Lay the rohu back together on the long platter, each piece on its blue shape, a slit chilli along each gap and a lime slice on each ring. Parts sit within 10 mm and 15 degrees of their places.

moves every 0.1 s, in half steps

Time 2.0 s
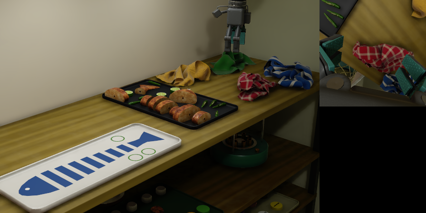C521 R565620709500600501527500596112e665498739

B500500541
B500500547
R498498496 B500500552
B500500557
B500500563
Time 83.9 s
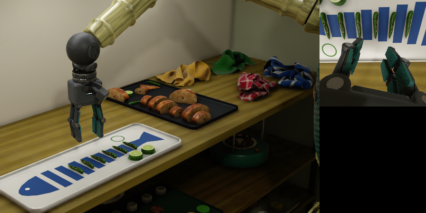C521 R452645581499600500412499452050e529539661

R517490606502538499500e539476572
R518492604502538499500
R517494606500538500500
R516494605499538498500e543486566
R516494605501538497500e543488562
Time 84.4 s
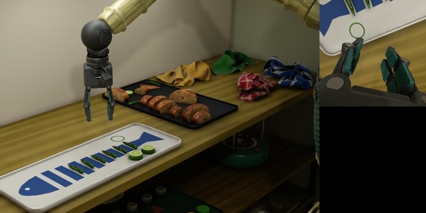C521 R457643610499600499401499487050e541533681

R516496605502538499500e544488559
R516496605502538499500e546488558
R516496605500538500500e546490554
R517498606500540500500e548492553
R516498605502538499500e544496550
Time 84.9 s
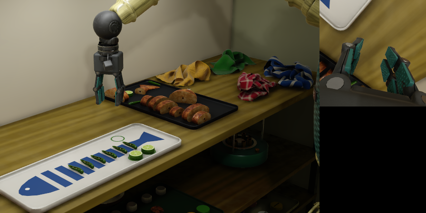C521 R462642640499600499403499524050e554530697

R516498605502538499500e544498548
R516500605500538500500
R516500605500538500500
R518500604501538497500e542502540
R516500605501538497500e542506540
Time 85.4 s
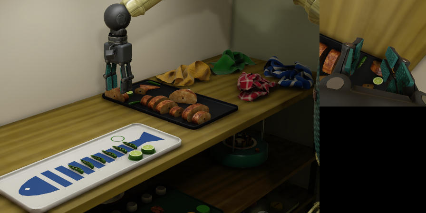C521 R466642669500600500418500557050e567530710

R515504603500538500500e541506537
R517504602500540500500e539506533
R516504589502538499500e532506527
R511504574502534499500
R507504554502528499500
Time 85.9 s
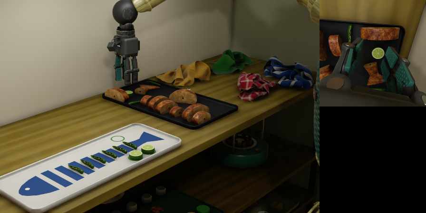C521 R470643695500600499444500583050e576532718

R504504533502522499500
R502502514
hold
hold
hold
R499498498500502500500
